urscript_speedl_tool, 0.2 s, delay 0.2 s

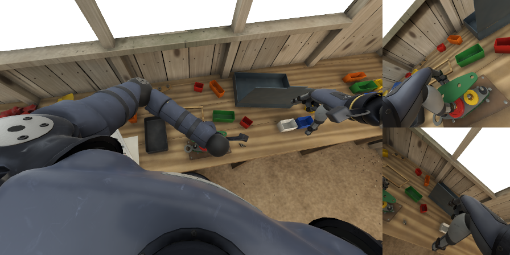R 356 405 224, 0 100 -1, -9 1 100, 71, tips 15 -12 123, 16 104 124, 6 44 75, -10 40 66, -21 39 60. L 81 629 237, 0 100 0, 17 0 -99, 51, tips 15 -14 125, 24 -79 125, 7 -81 125, -10 -43 56, -22 -42 51. Base. Head 20 66. Camera 1587, 0 91 41, 100 0 0

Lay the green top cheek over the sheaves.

speedl(in_tool([0.000, 0.000, 0.000, 0.00, 0.00, 0.00]), a=5) # right
rq_move(68) # right
set_thumb([0.000, 0.000, 0.000]) # right
set_index([0.000, 0.000, 0.000]) # right
set_middle([0.000, 0.000, 0.000]) # right
set_ring([0.000, 0.000, 0.000]) # right
set_little([0.000, 0.000, 0.000]) # right
speedl(in_tool([0.004, 0.071, 0.040, 0.00, 0.00, 0.00]), a=5) # left
rq_move(160) # left
set_thumb([0.000, 0.000, 0.000]) # left
set_index([0.000, 0.000, 0.000]) # left
set_middle([0.000, 0.000, 0.000]) # left
set_ring([0.000, 0.000, 0.000]) # left
set_little([0.000, 0.000, 0.000]) # left
set_base([0.000, 0.000, 0.00])
set_head([0.00, 0.00])
